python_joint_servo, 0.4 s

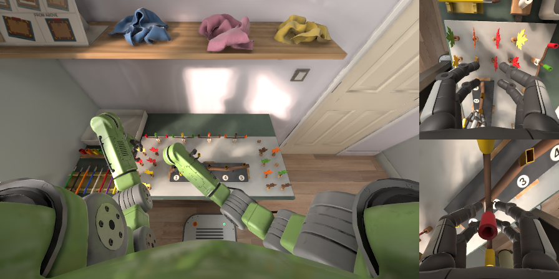R joints -50 0 36 66 127 127 -46, 386 118 928, 11 -8 -99, -65 -76 -1, 20, tips 19 -18 146, 18 18 146, -18 13 145, -18 -12 145. L joints 28 -14 62 64 121 147 -87, 439 392 1013, 0 0 -100, 100 0 0, 34, tips 18 25 147, 18 -25 147, -18 -25 147, -18 25 147. Torso joints 845. Base. Head 0 57. Camera 103 2 1679, 54 0 -84, 0 -100 0
right.servo_j([-0.881, 0.001, 0.632, 1.149, 2.216, 2.214, -0.801])
right.gripper.move(0.020)
right.move_thumb(0.019, -0.018, 0.146)
right.move_index(0.018, 0.018, 0.146)
right.move_middle(-0.018, 0.013, 0.145)
right.move_ring(-0.018, -0.012, 0.145)
left.servo_j([0.494, -0.243, 1.090, 1.112, 2.112, 2.558, -1.525])
left.gripper.move(0.034)
left.move_thumb(0.018, 0.025, 0.147)
left.move_index(0.018, -0.025, 0.147)
left.move_middle(-0.018, -0.025, 0.147)
left.move_ring(-0.018, 0.025, 0.147)
torso.move(0.845)
base.move(0.000, 0.000, 0.000)
head.move(0.000, 0.995)

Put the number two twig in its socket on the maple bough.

right.servo_j([-0.839, 0.021, 0.589, 1.136, 2.321, 2.171, -0.799])
right.gripper.move(0.035)
right.move_thumb(0.019, -0.025, 0.146)
right.move_index(0.018, 0.025, 0.146)
right.move_middle(-0.018, 0.024, 0.146)
right.move_ring(-0.018, -0.024, 0.146)
left.gripper.move(0.035)
head.move(-0.001, 0.996)
